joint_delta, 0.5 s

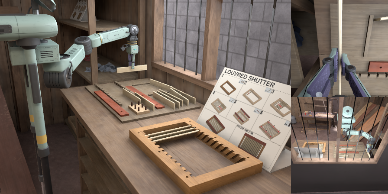R joints -58 107 89 53 -103 -101 4, 785 336 123, 0 0 -100, 1 -100 0, 6. Torso joints 618. Base. Camera -10 -1395 541, 44 84 -32, 89 -46 1

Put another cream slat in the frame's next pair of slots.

R501503500499499498499494 B499496500
